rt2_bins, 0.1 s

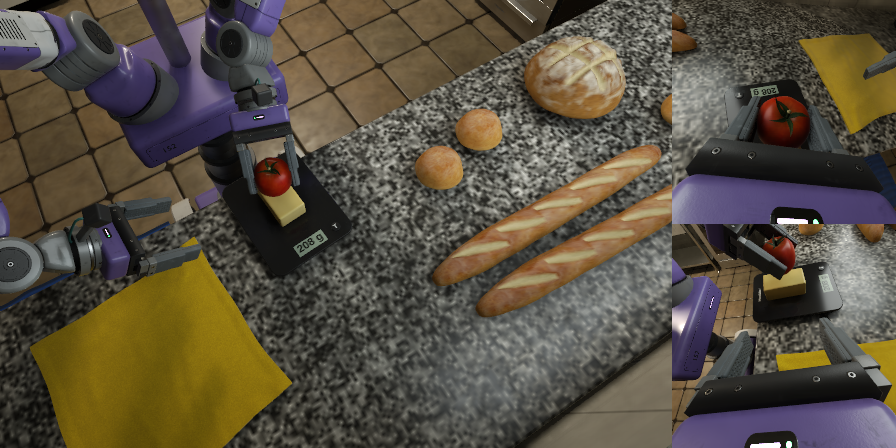R 457 -152 112, -7 82 -57, 100 9 0, 94. L 460 22 103, 79 -27 -56, -33 -94 0, 63. Camera 841 -53 724, -38 18 -91, 51 86 -4

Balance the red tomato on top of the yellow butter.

0 128 128 128 128 128 128 0 128 128 123 128 128 128 93
